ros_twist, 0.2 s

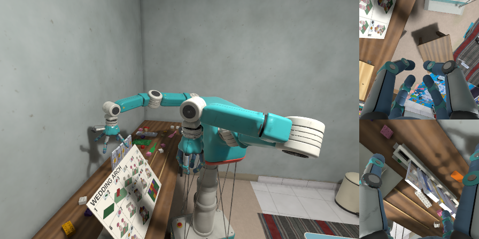R 602 -29 250, 10 -4 -99, -36 -93 0, 126, tips 0 -73 123, 95 0 110, 0 72 123, -95 0 110. L 285 412 360, 0 0 -100, -62 -79 0, 23, tips 0 18 123, 18 0 123, 0 -18 123, -18 0 123. Base. Camera 452 873 710, -24 -91 -33, -97 25 3

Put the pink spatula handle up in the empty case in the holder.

right_twist: {linear: {x: -0.029, y: -0.058, z: 0.002}, angular: {x: 0.00, y: 0.00, z: -0.17}}
right_gripper: {position: 0.115}
right_thumb: {thumb_x: 0.000, thumb_y: 0.054, thumb_z: 0.002}
right_index: {index_x: 0.000, index_y: 0.000, index_z: 0.000}
right_middle: {middle_x: 0.000, middle_y: -0.054, middle_z: 0.001}
right_ring: {ring_x: 0.006, ring_y: 0.000, ring_z: 0.005}
left_twist: {linear: {x: 0.000, y: 0.000, z: 0.000}, angular: {x: 0.00, y: 0.00, z: 0.00}}
left_gripper: {position: 0.023}
left_thumb: {thumb_x: 0.000, thumb_y: 0.000, thumb_z: 0.000}
left_index: {index_x: 0.000, index_y: 0.000, index_z: 0.000}
left_middle: {middle_x: 0.000, middle_y: 0.000, middle_z: 0.000}
left_ring: {ring_x: 0.000, ring_y: 0.000, ring_z: 0.000}
cmd_vel: {linear: {x: 0.000, y: 0.000}, angular: {z: 0.00}}
